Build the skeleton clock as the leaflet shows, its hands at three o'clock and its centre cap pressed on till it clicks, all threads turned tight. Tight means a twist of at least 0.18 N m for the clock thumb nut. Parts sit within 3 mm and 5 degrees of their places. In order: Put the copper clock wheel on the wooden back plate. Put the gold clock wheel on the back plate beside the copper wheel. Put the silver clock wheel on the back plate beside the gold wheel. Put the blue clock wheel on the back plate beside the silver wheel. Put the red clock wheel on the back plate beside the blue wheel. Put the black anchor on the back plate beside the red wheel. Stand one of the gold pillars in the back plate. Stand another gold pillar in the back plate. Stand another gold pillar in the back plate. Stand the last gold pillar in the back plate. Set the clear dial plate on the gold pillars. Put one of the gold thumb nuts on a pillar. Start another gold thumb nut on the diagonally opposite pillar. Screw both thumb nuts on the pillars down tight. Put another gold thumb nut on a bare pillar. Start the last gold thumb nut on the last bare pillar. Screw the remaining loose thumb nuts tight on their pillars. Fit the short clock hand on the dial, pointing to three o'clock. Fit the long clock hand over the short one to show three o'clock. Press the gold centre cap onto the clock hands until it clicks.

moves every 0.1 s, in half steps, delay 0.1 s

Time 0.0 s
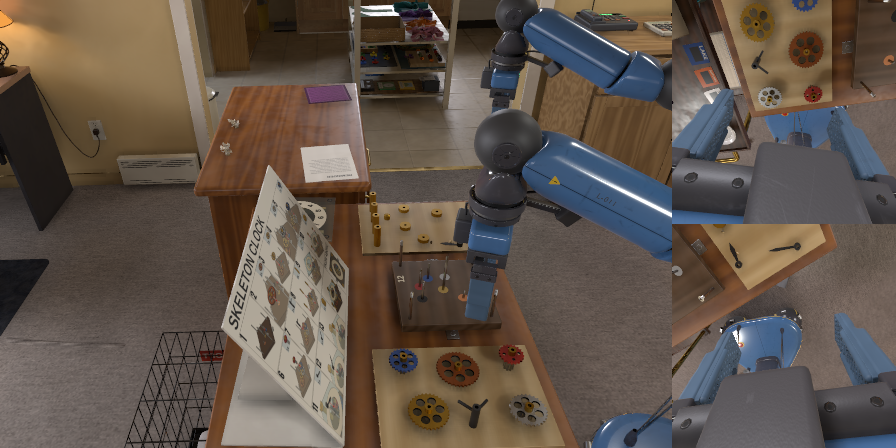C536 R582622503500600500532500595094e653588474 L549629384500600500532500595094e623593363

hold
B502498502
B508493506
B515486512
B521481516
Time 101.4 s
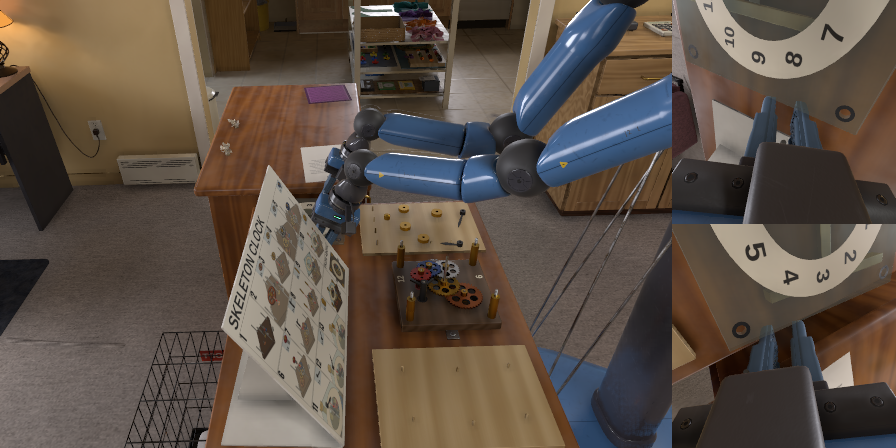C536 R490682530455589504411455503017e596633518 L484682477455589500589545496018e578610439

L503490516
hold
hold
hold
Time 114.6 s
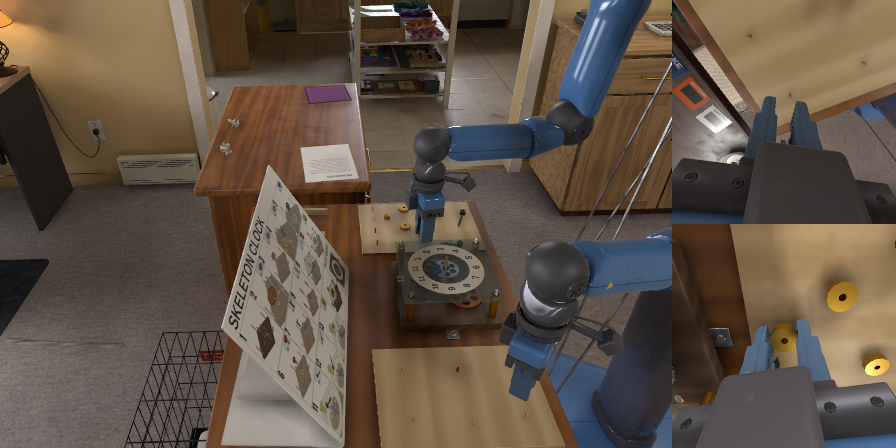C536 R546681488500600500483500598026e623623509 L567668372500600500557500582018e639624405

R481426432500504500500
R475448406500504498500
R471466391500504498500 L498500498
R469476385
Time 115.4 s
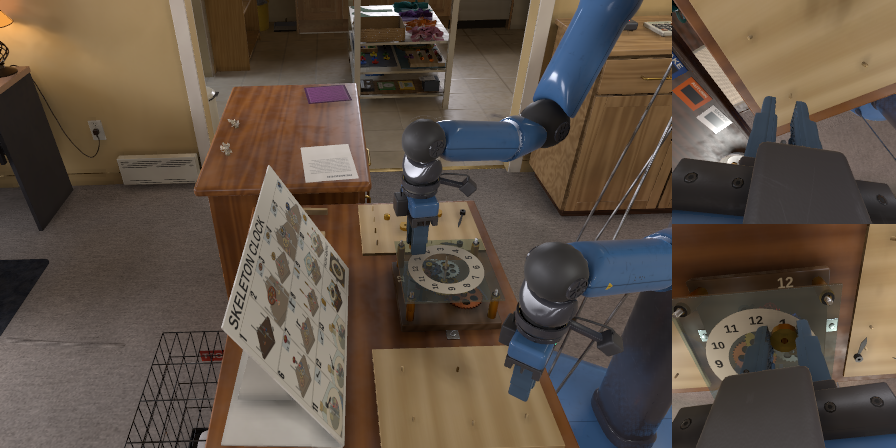C536 R535661448501600501488500599026e601614491 L567668372500600500557500582018e639624405

R474490402500504500500
R478502422498504500500
R488518455
R495526482
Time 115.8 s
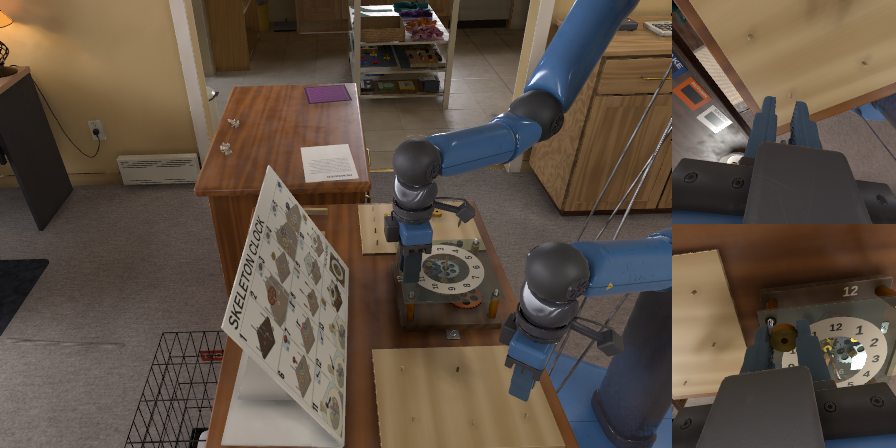C536 R529659426501600501491499600026e591603477 L567668372500600500557500582018e639624405

R498520498
hold
R500500502
hold
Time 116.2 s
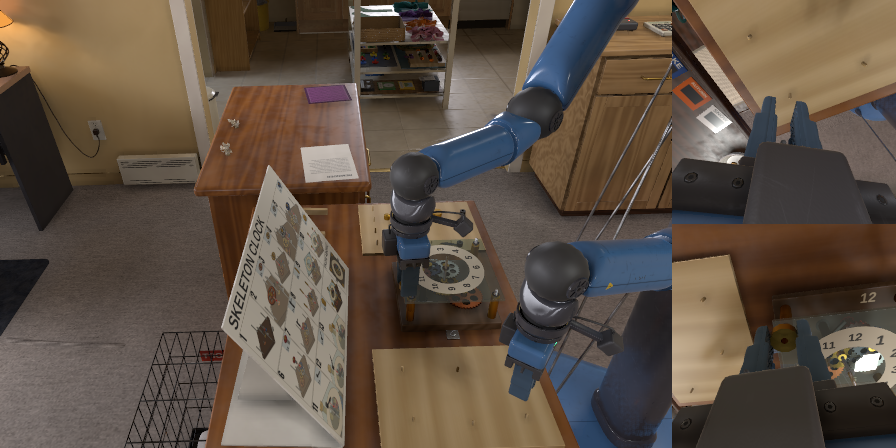C536 R529663424500600500491500600026e590602475 L567668372500600500557500582018e639624405

hold
R510504501
R518510501
R516514503
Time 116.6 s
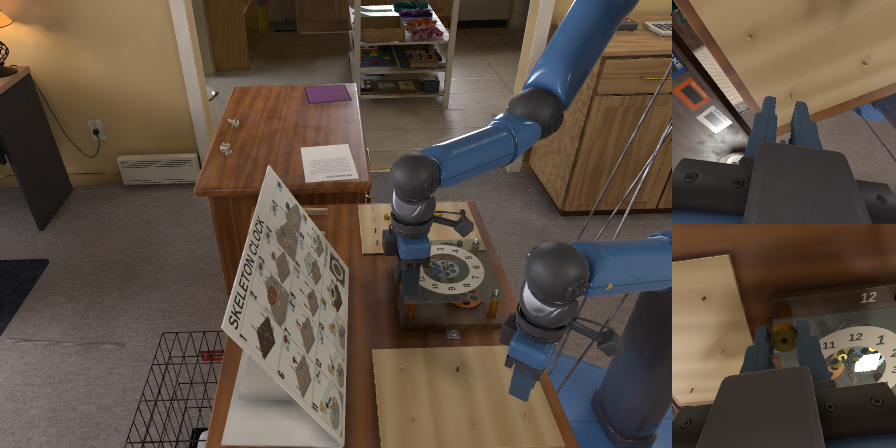C536 R529663424500600500491500600026e590602475 L567668372500600500557500582018e639624405

R506514500
R502512500
R500512500
hold
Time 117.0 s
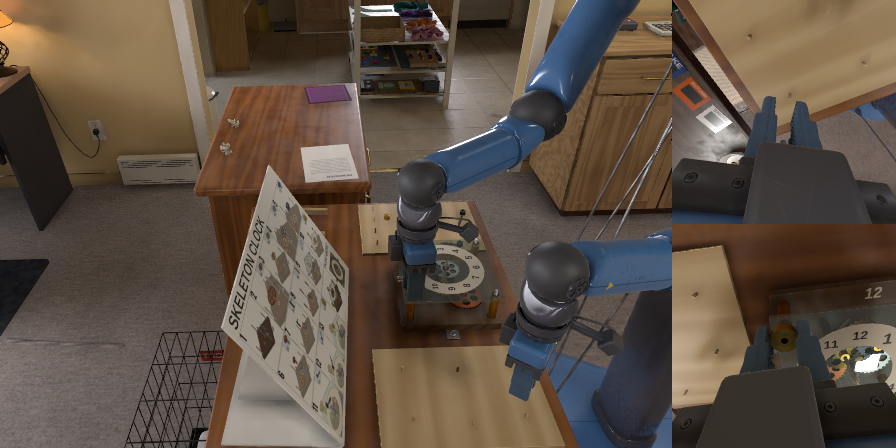C536 R532666424500600500491500600026e592604476 L567668372500600500557500582018e639624405

hold
R500502500500500500510
hold
hold
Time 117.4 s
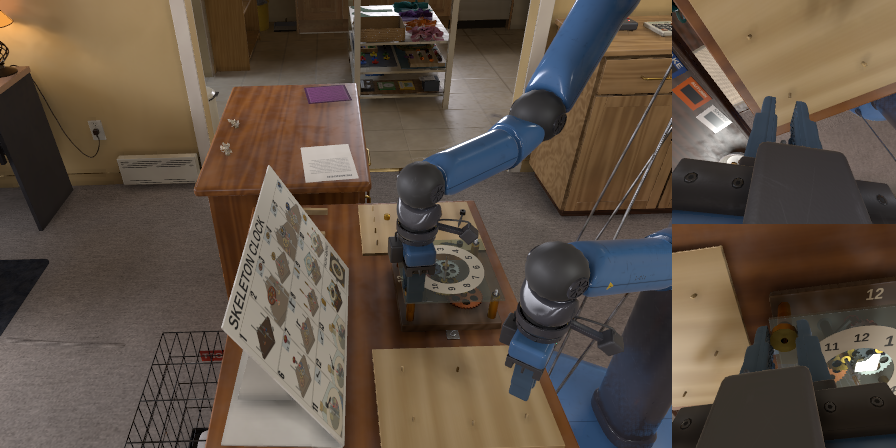C536 R531667424500600500491500600026e592603476 L567668372500600500557500582018e639624405

R500502500
R500496500
R502482500
R502466504
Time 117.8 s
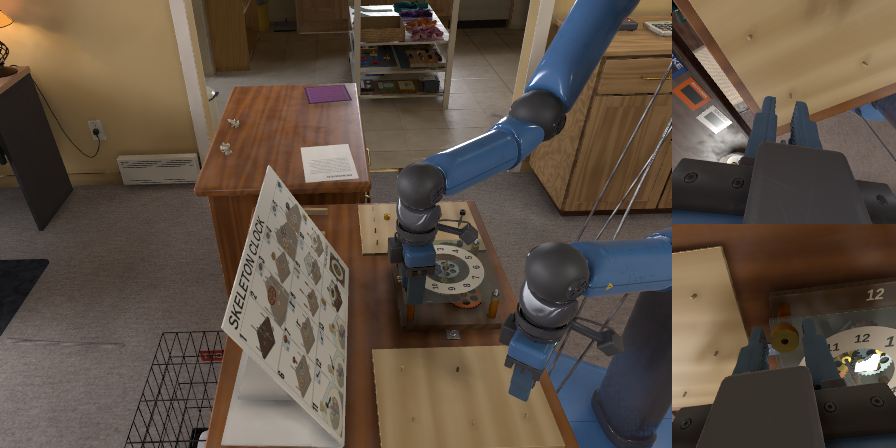C536 R531667424501600500491500600036e592603476 L567668372500600500557500582018e639624405

R502452522500496500500
R502450544500490500500
R504476577500484500500
R508506605500478500503
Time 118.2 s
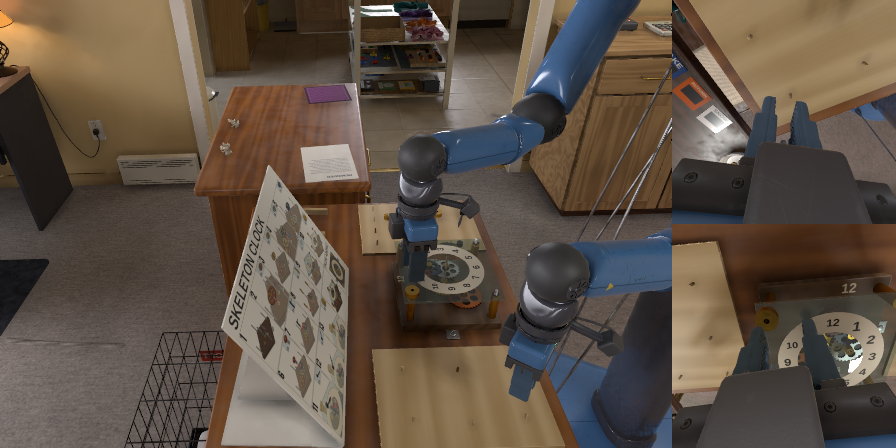C536 R532657431500600500486500599036e594606479 L567668372500600500557500582018e639624405

R509520619500476500500
R508524621502476500504
R510526621502476500500
R509526619500474500505
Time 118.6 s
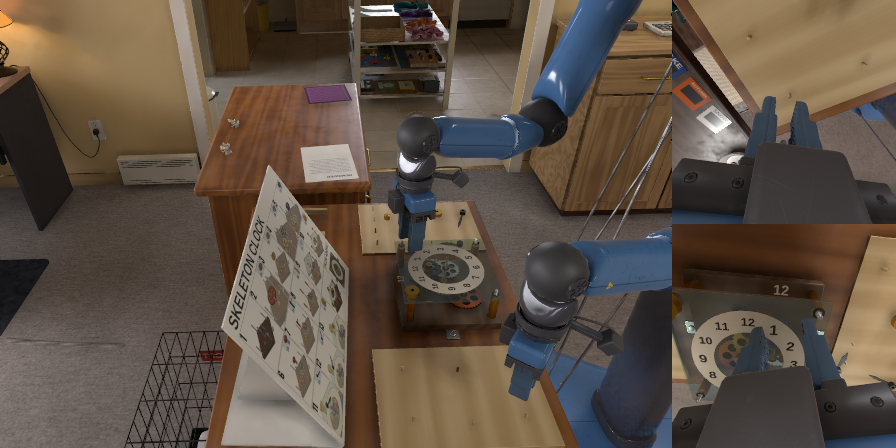C536 R534661457500600500468500595039e602615494 L567668372500600500557500582018e639624405

R509524617500474500500
R509524619502476500500
R509528617502476500500
R507532611502478500500
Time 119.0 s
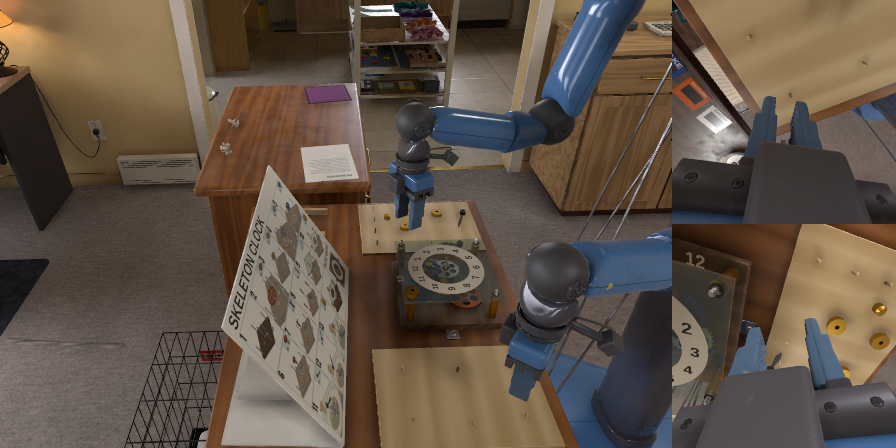C536 R536667484500600499450500587041e611620505 L567668372500600500557500582018e639624405

R505540583502482500500
R504548552502488500500
R502548526
R499538510
